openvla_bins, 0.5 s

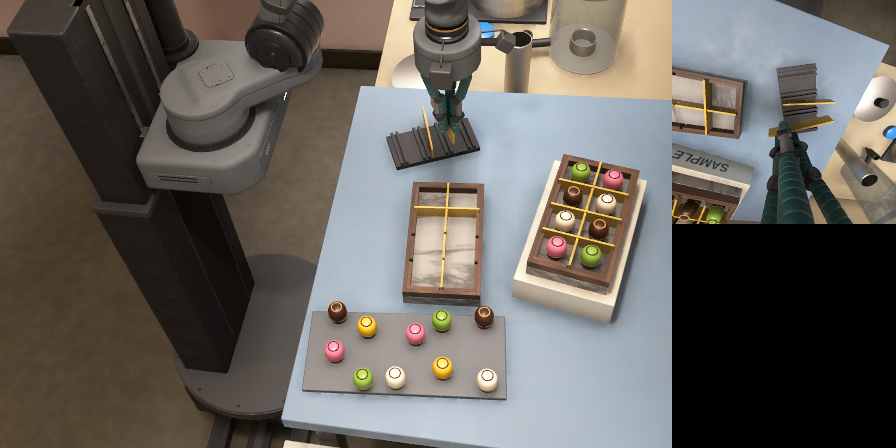R 188 -166 1364, 13 60 79, -72 -49 49, 7. Base. Camera 1947, -12 -59 -80

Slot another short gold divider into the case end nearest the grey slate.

128 161 98 120 87 74 0 128 128 128
